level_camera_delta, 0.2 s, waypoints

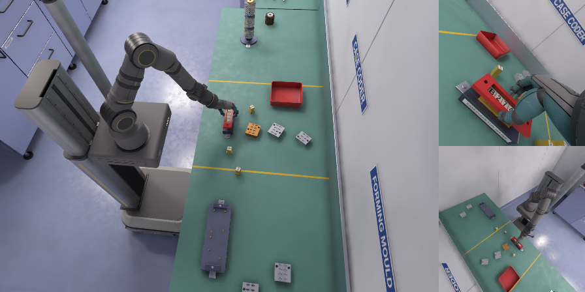R -20 1078 766, 14 99 0, 98 -14 -11, 33, tips 13 16 104, 19 62 105, 5 62 105. Base. Camera 1142, -5 87 49, 100 6 0

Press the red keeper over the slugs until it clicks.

R501507500501500510485t501516497i499492499m501492498
